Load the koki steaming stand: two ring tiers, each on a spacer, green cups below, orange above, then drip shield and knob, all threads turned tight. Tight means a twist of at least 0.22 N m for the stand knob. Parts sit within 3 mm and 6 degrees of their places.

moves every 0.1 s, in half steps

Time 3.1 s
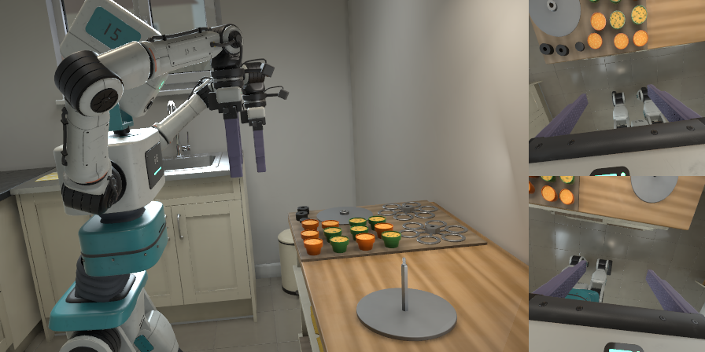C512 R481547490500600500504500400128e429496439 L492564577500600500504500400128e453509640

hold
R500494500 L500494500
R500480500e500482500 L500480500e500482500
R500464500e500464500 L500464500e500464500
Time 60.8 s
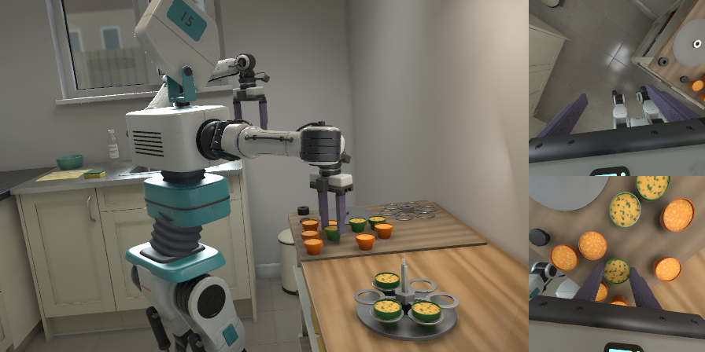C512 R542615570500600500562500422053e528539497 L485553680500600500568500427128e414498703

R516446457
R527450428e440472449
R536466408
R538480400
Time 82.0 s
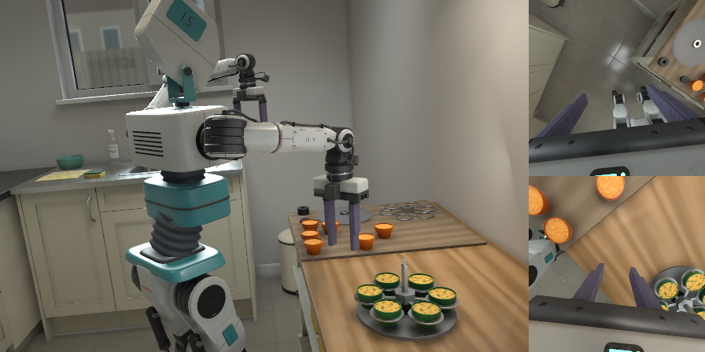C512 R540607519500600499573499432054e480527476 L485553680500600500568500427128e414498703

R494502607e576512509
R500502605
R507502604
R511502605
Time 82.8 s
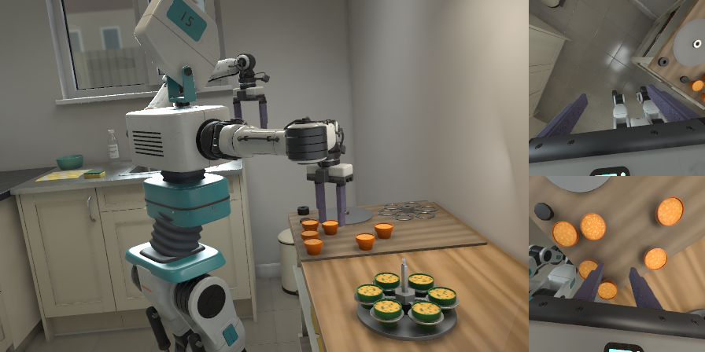C512 R540608565500600499573499432054e523537493 L485553680500600500568500427128e414498703

R470502602
R464502601
R466502601e570532598
R474502603e562522607
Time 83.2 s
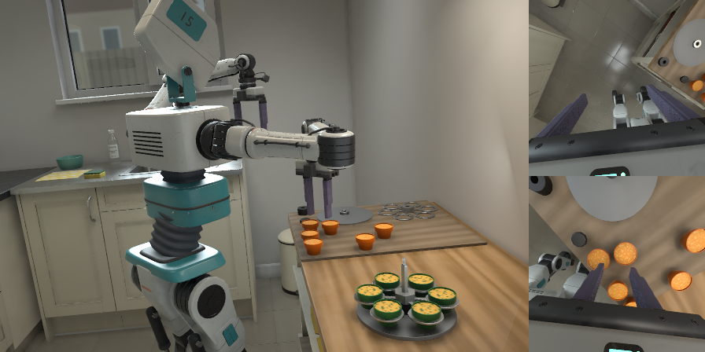C512 R533608587500600499573500432054e540545513 L485553680500600500568500427128e414498703

R482502605e551520615
R486502606
R486504606
R485506607
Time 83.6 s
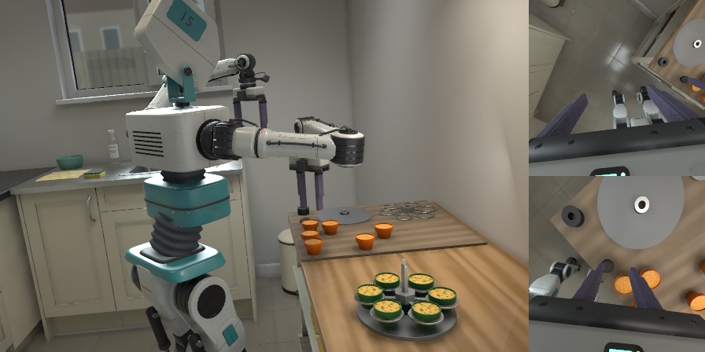C512 R530609610500600499573499432054e550549538 L485553680500600500568500427128e414498703

R487508608
R488510606
R487512602
R489516594
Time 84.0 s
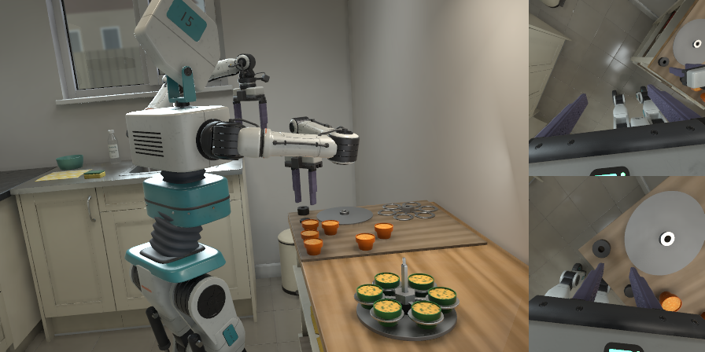C512 R528611630500600499573499432054e550552563 L485553680500600500568500427128e414498703

R492524570
R496530542
R500522518
hold
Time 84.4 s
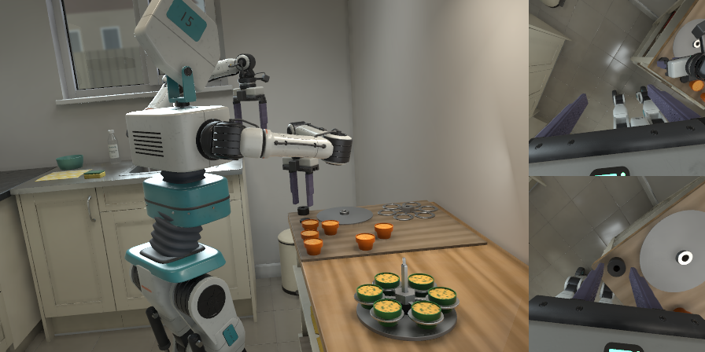C512 R526616644500600499573499432054e548555572 L485553680500600500568500427128e414498703

hold
hold
R499516498
R499532498e499510496
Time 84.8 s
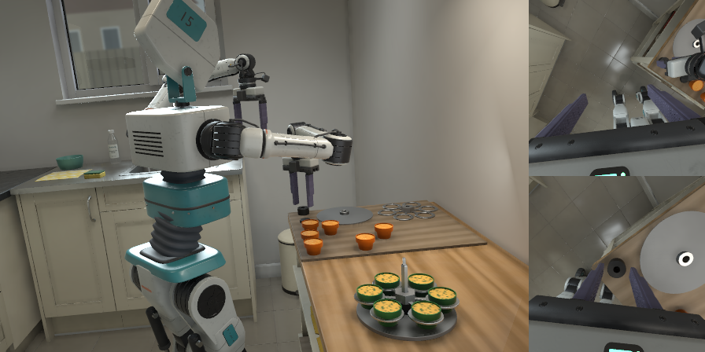C512 R526617644500600500573500432054e548555572 L485553680500600500568500427128e414498703

R499534498e499508496
R500526500
R500514500
R500504500
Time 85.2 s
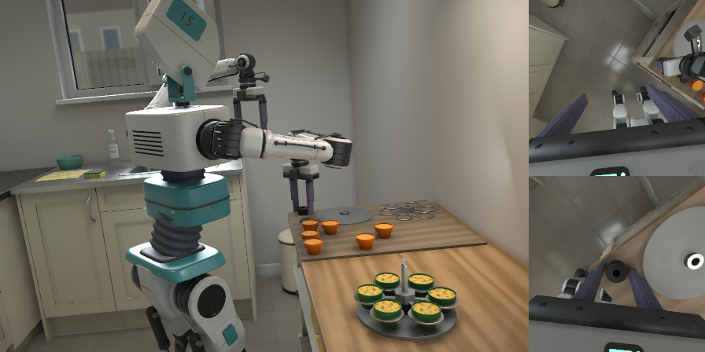C512 R526623643500600500573500432054e547557572 L485553680500600500568500427128e414498703

hold
R500500500500500500481
hold
hold
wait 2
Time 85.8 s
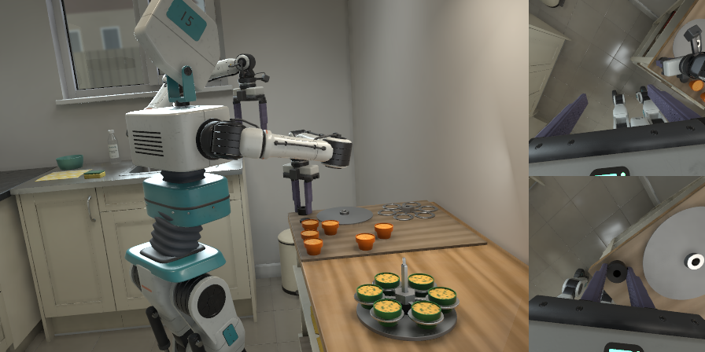C512 R526623643500600500573500432039e547557572 L485553680500600500568500427128e414498703

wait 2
R500500500500500500495
R502490492
R505474477
R511464453
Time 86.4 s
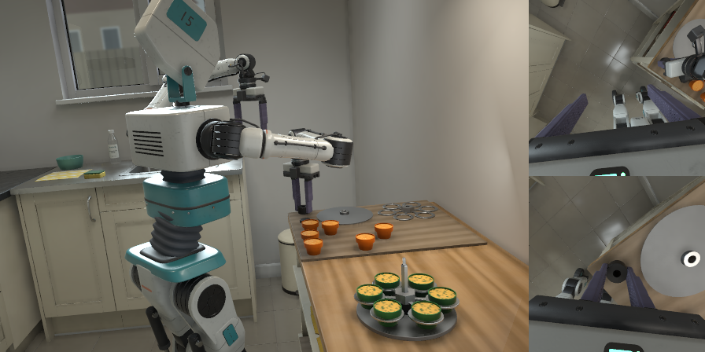C512 R527621641500600500573500432039e548556569 L485553681500600500568500427128e414498703

R515464426
R520468406
R522472398
R522476396
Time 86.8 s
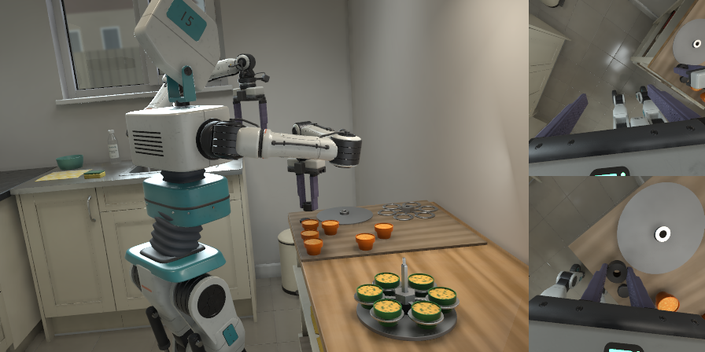C512 R531614623500600501573500432039e550552550 L485553680500600500568500427128e414498703

R522480396
R522482394
R522482394
R522482396
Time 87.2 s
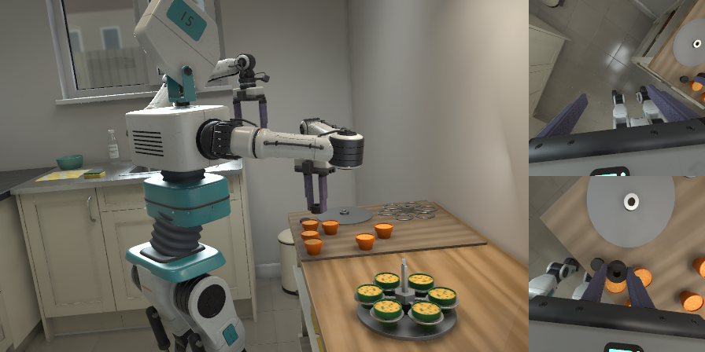C512 R535609600500600501573500432039e546548525 L485553680500600500568500427128e414498703

R522484396
R522484396
R522484396
R522484396
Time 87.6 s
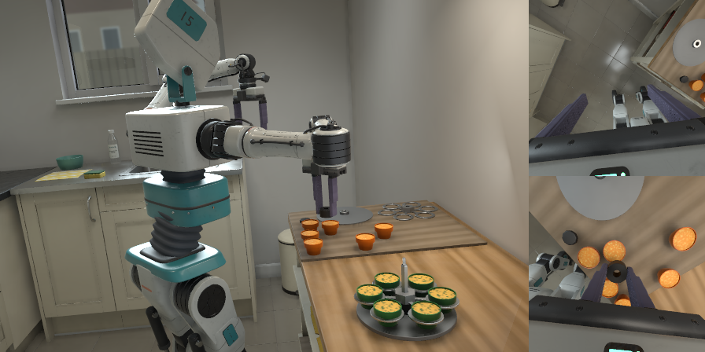C512 R540606577500600500573500432039e533541502 L485553680500600500568500427128e414498703

R522484396e415470415
R522484394e410474428
R524482397e410478438
R522484396e415484452
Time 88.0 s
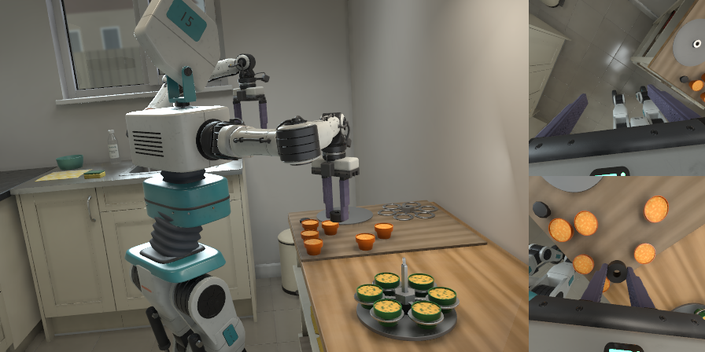C512 R544602554500600501573500432039e513534486 L485553680500600500568500427128e414498703

R522484394
R522484394
R524484395
R524484397
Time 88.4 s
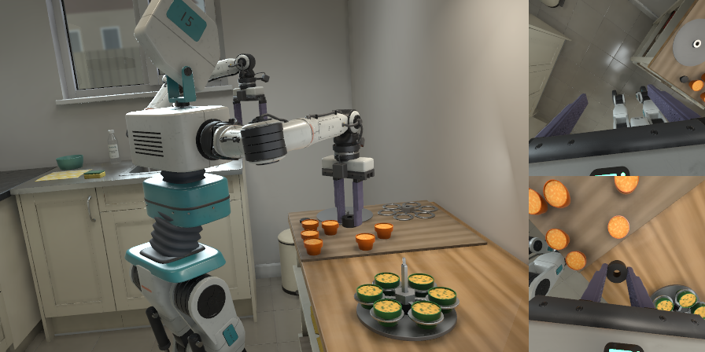C512 R549599534500600501573500432039e495531479 L485553680500600500568500427128e414498703

R522484396e451496489
R522484396e459502491
R524484397
R524484397
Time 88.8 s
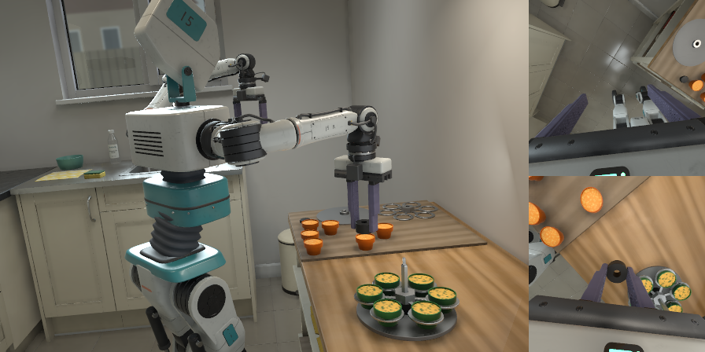C512 R553595512500600501573501432039e486531477 L485553680500600500568500427128e414498703

R522484396
R522484394
R522484394
R524486397e512506501
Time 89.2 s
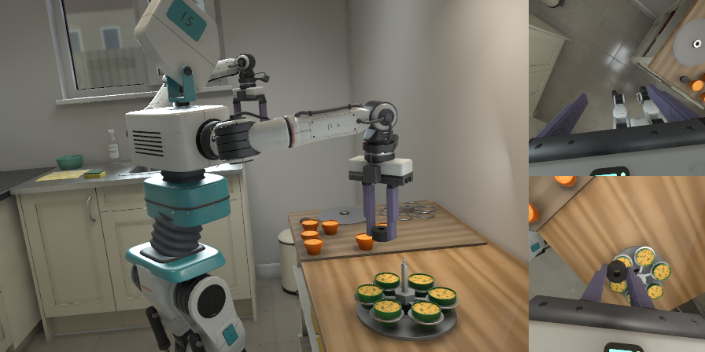C512 R558591486500600501573501432039e484530477 L485553680500600500568500427128e414498703

R525488401e520508503
R520494414e518498504
R515496434e518498504
R512498458
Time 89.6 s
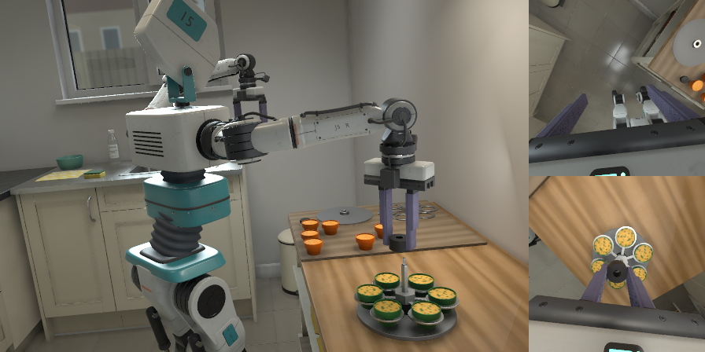C512 R562590467500600501573501432039e488530477 L485553680500600500568500427128e414498703

hold
R502500499
hold
hold
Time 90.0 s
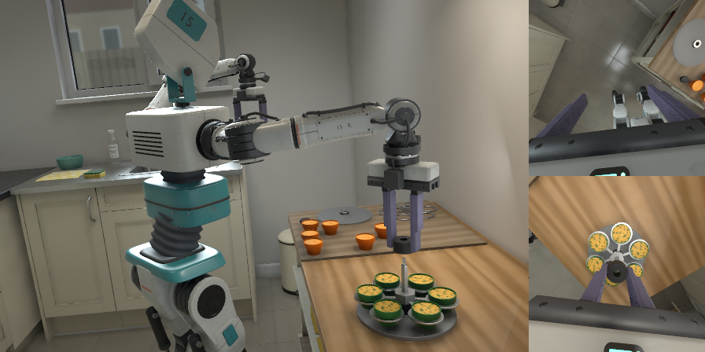C512 R563590465500600500573500432039e489530477 L485553680500600500568500427128e414498703

R502512500
R502526500
R502536500
R500538500
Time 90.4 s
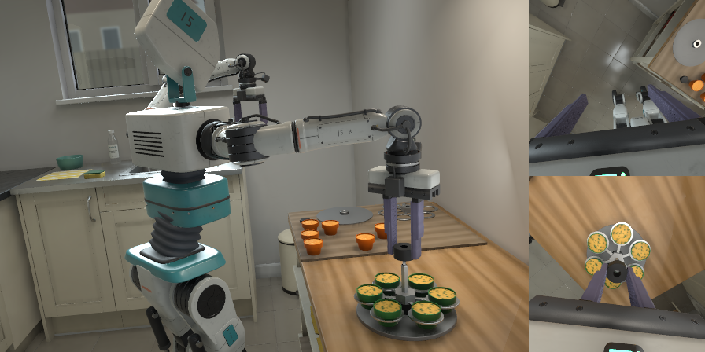C512 R563593465500600500573500432039e489532477 L485553680500600500568500427128e414498703

R500530500
R500520500
R500510500
hold
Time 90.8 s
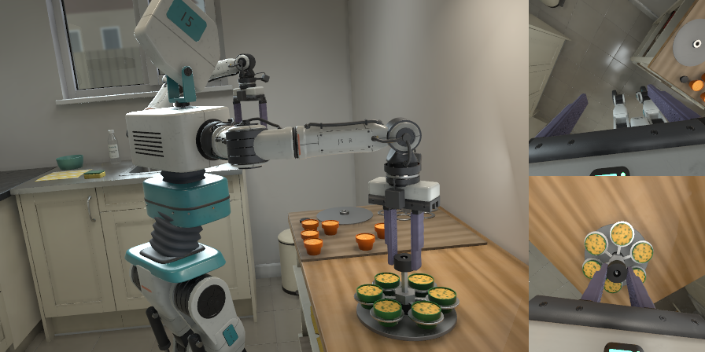C512 R563599465500600500573500432039e489533477 L485553680500600500568500427128e414498703

hold
hold
R500516500
R500534500
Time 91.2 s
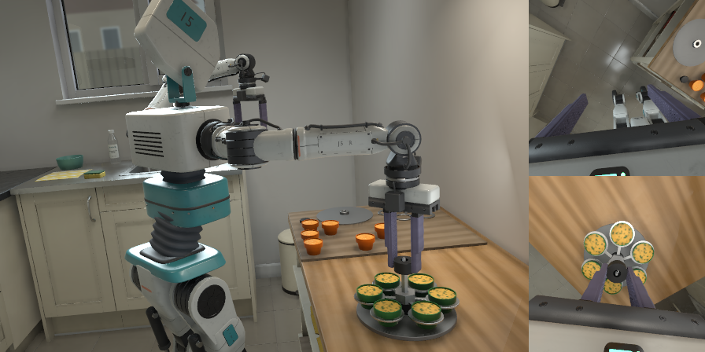C512 R563602465500600500573500432039e489533477 L485553680500600500568500427128e414498703

R502546500
R502550500
R500542498
R500528498500500500515
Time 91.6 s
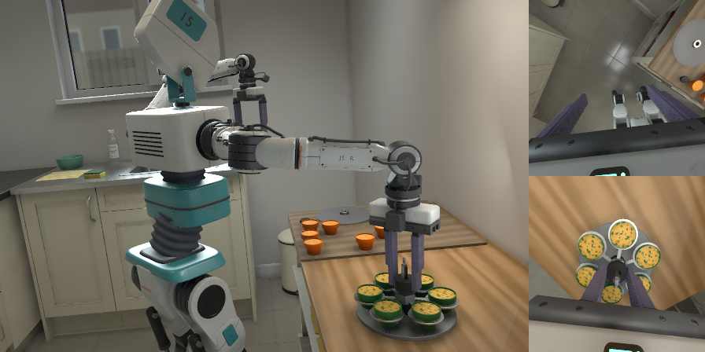C512 R563611465500600500573500432039e489535477 L485553680500600500568500427128e414498703

R500514498
hold
hold
hold
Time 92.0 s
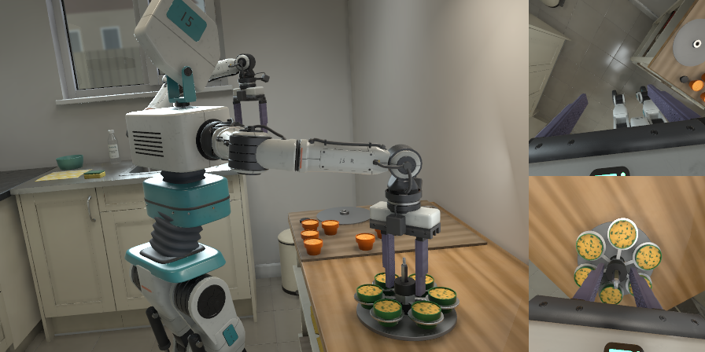C512 R563613465500600500573500432054e490536477 L485553680500600500568500427128e414498703

R500500502
R500496502
R500474500
R501448502
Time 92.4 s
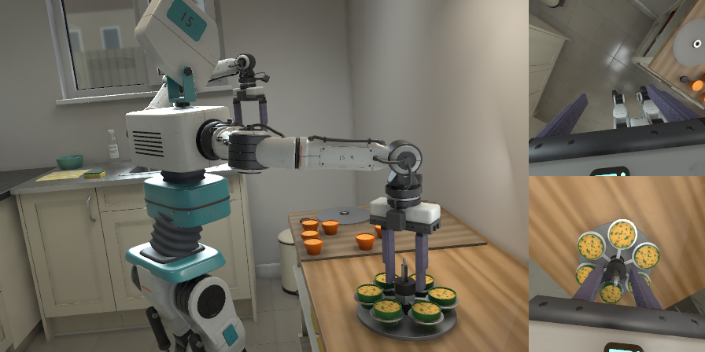C512 R563609465500600500573500432054e489535477 L485553680500600500568500427128e414498703

R504422509500498500500
R508410520500496500500
R520434546500494500500
R535470572500490500500
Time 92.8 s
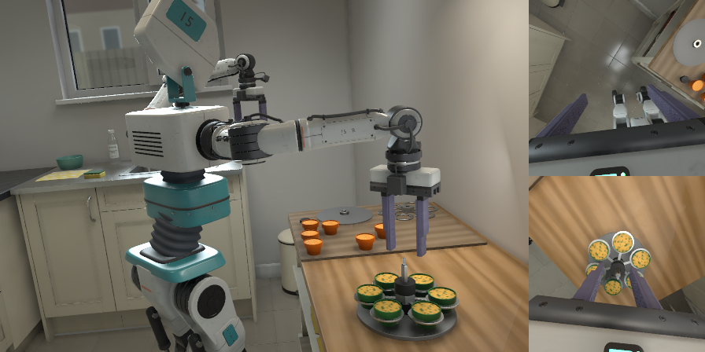C512 R567593472501600500575499434054e491531478 L485553680500600500568500427128e414498703

R545500588500488500500
R548516595500488502500
R547522597502488500500e558518517
R547524597502486500500
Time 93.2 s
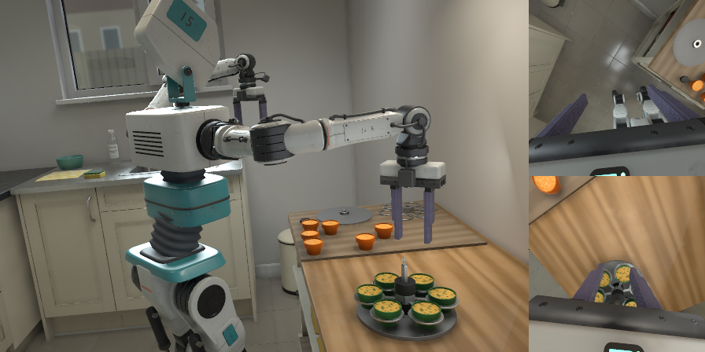C512 R576596490500600500580500441054e501532481 L485553680500600500568500427128e414498703

R547522597500486500500
R547522597500488500500
R549522598500488498500
R549524598500488498500
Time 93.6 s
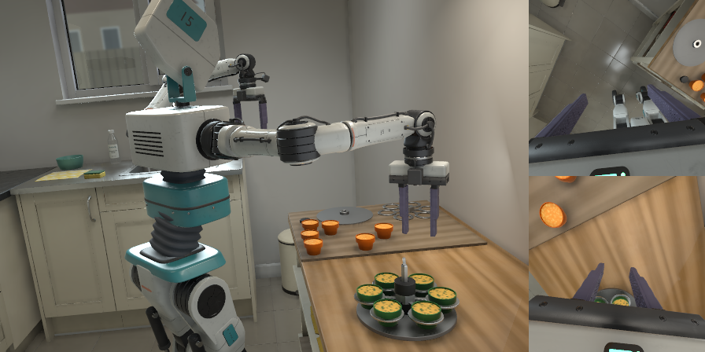C512 R586601511500600499586500449054e515535487 L485553680500600500568500427128e414498703

R547524597500486500500
R547522597500486500500
R547522597502488499500
R548522595502488499500
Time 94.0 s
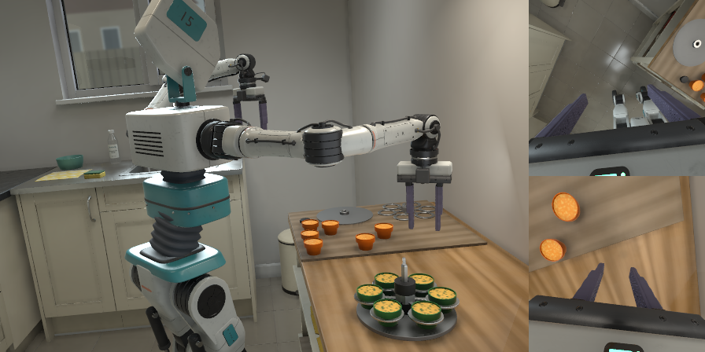C512 R598607535500600500591500459054e530539499 L485553680500600500568500427128e414498703

R548522595500488500500
R549522598500486500500
R549522600500486498500
R547522597500488498500e543514590
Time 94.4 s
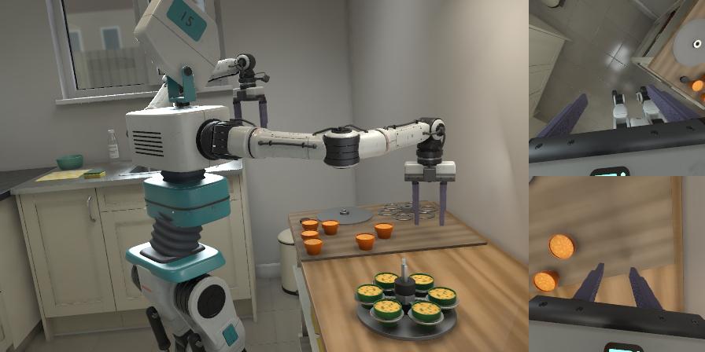C512 R609612556499600500595501468054e543545517 L485553680500600500568500427128e414498703

R548522593500488498500e541506600
R545520588500488498500
R537516572499490498500
R527512551499492498500
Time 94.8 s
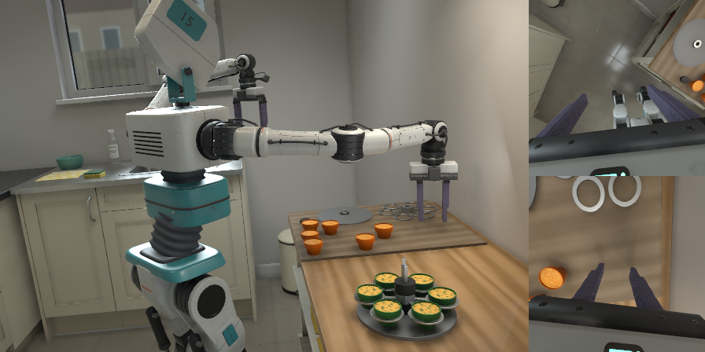C512 R618616573499600500597501476054e550546539 L485553681500600500568500427128e414498703

R515506526
hold
hold
R500500500
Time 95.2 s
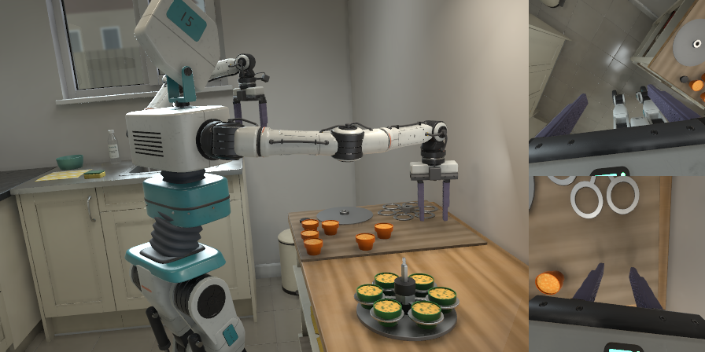C512 R619616575500600500597500477054e551547544 L485553680500600500568500427128e414498703

B500500501
B500500510
B500500527
R499500504 L498500501 B500500544
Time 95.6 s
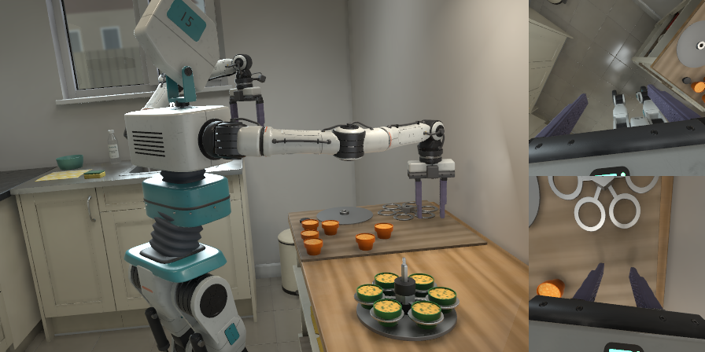C512 R619616582500600500598500480054e552547548 L482553682500600500570500429128e410498703

B500500556
R499498504 B500500560
B500500556
L500500500 B500500545
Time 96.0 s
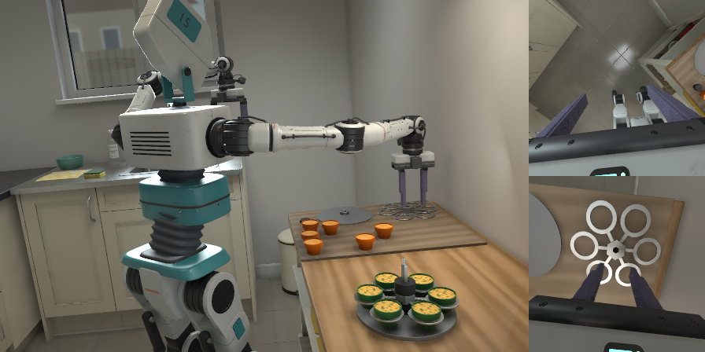C512 R617616617500600500600500497054e557547572 L464553691500600500582500442128e391498699

B500500528
R503502497
R503502495 L503500497
hold
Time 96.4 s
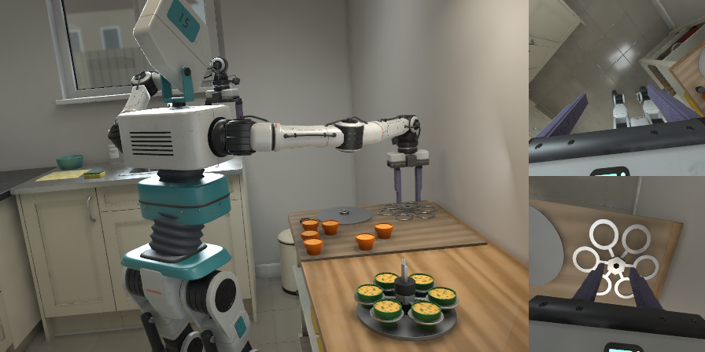C512 R616616625500600499600500502054e558547578 L460553693500600500584500446128e385498697

hold
L500500502
hold
hold
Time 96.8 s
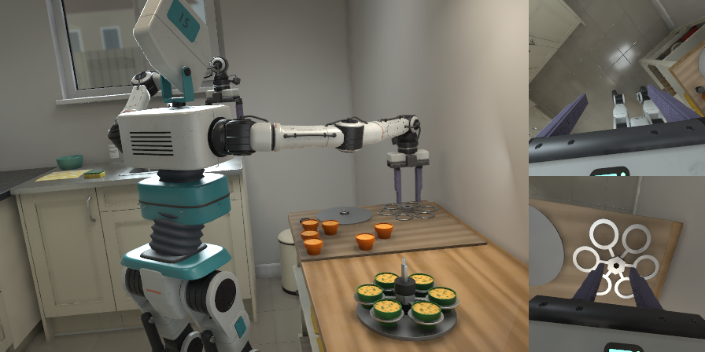C512 R616616625500600500600500502054e558547578 L460553693500600500584500446128e386498697

R499516504
R496530507502498500500
R497532505
R500526502
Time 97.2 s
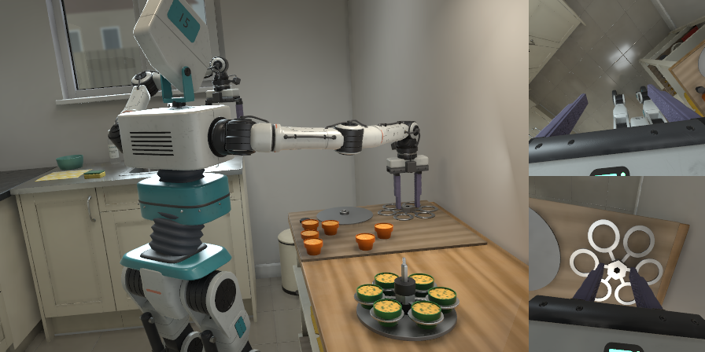C512 R615622626500600500600500503054e558549578 L460553693500600500584500446128e386498697

R500516502
hold
hold
R500500498500500500478
hold
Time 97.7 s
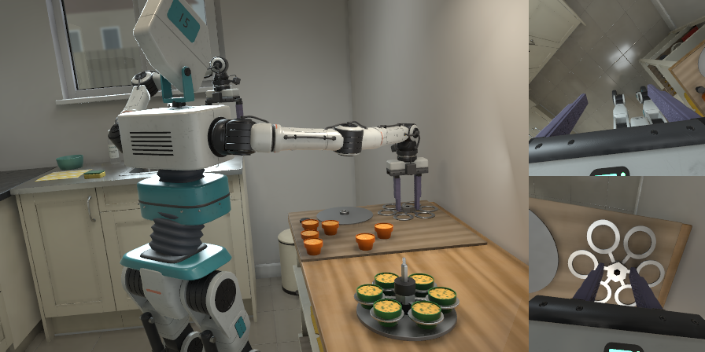C512 R615623626500600500600500503054e557550579 L460553693500600500584500446128e386498697

hold
hold
hold
hold
R500496498
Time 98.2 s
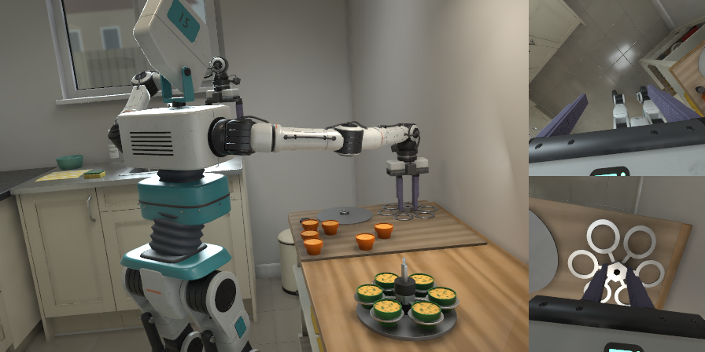C512 R615623626500600500600500503038e557550579 L460553693500600500584500446128e386498697

R498480483500500500494
R496462464500498500500
R494450439500494500500
R489446415500492500500
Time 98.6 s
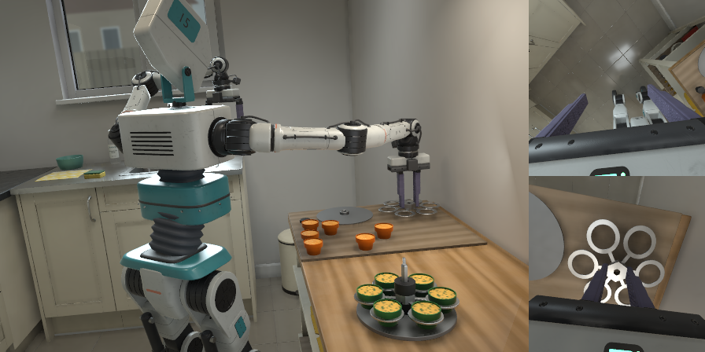C512 R615617619500600500600500505038e559548569 L460553693500600500584500446128e386498697

R488450401500492500500
R489454399500492502500
R489456399500490502500
R489456399500490500500
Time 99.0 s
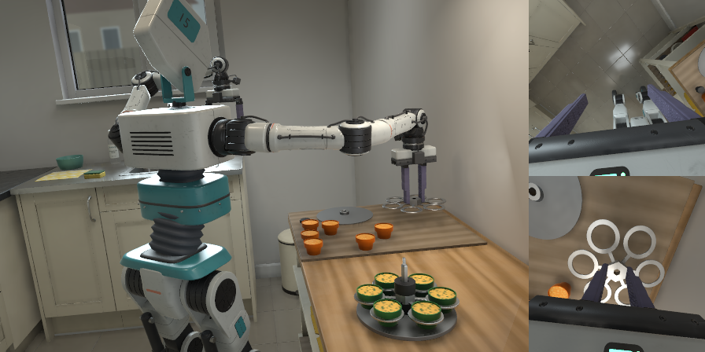C512 R612607597500600500599500512038e556544547 L460553693500600500584500446128e386498697

R487456396500492500500
R489456397500492500500
R489456399500490502500
R489456399500490502500
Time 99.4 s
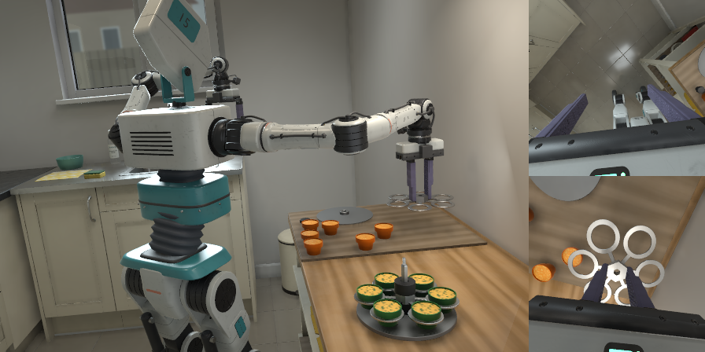C512 R609598575500600500598500519038e550539530 L460553693500600500584500446128e386498697

R488456401500492500500
R489460405500492500500
R491468424500494500500e474500461
R494476445500496500500e483502478
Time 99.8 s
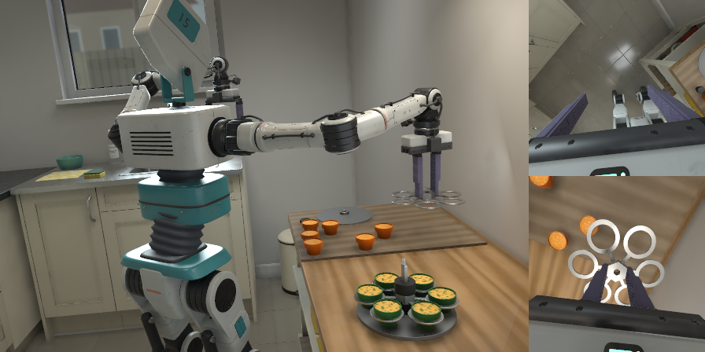C512 R607590555500600501597500525038e542537519 L460553693500600500584500446128e386498697

R496486472
hold
hold
hold
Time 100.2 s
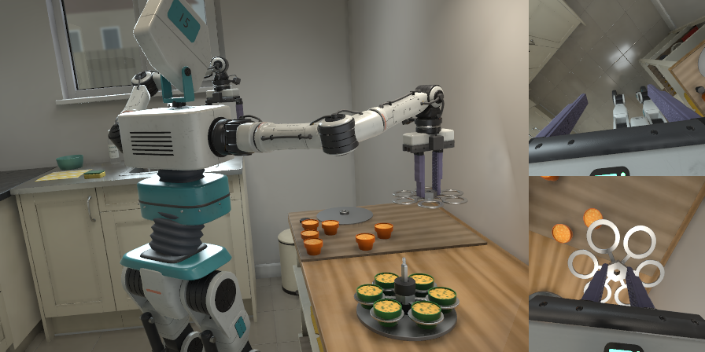C512 R606589551500600500597500526038e541537517 L460553693500600500584500446128e386498697

B500500499
B500500492
B500500480
R499496496 B500500465
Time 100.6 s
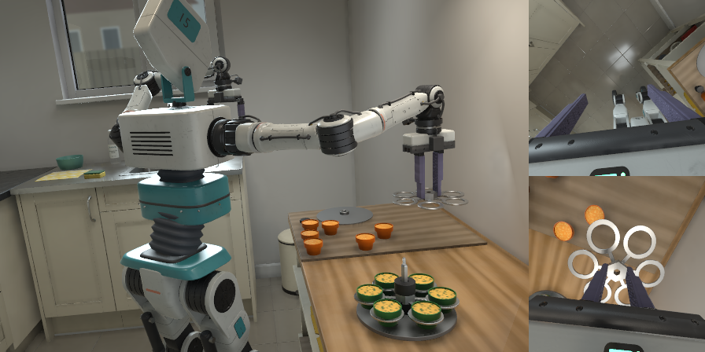C512 R606589549500600500597500524038e539537514 L461553692500600500583500445128e389498698

L500500498 B500500451
R499498496 B500500441
L502500499 B500500434
B500500429
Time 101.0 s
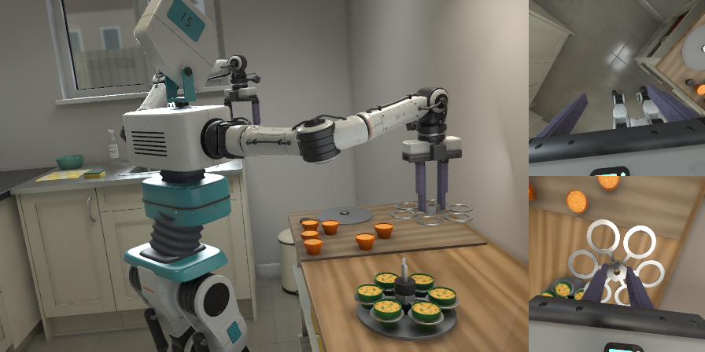C512 R597589520500600500600500509038e525537495 L477553685500600500574500433128e408498702

R498496500 B500500427
B500500430
B500500436
B500500444
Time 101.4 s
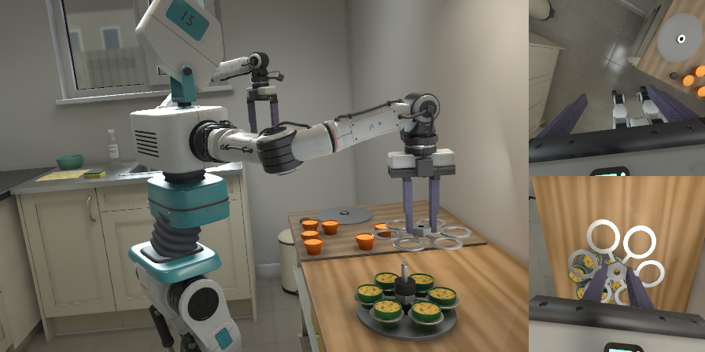C512 R578589484500600501599500487038e502537476 L497553671500600500558500418128e432498703

B500500454
R501496502 L498500501 B500500467
B500500482
R501496504 L499500504
